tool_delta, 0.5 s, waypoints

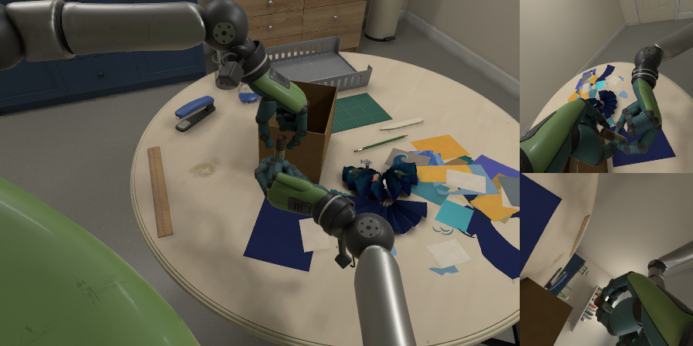R 31 487 513, -12 0 99, -99 2 -12, 12, tips 20 37 122, 25 65 125, 6 63 125, -10 43 56, -22 41 51. L 30 437 518, -9 99 -6, -100 -9 3, 11, tips 15 -29 124, 15 -67 125, 6 -43 74, -10 -40 66, -21 -39 59. Camera 677, -1 70 71, 100 1 0

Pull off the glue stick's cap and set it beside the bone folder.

R500501500500500500488t498522490i498488496m500487494r501499499l500500500 L500500500500500500492t499496500i500507500m500500500l501500500
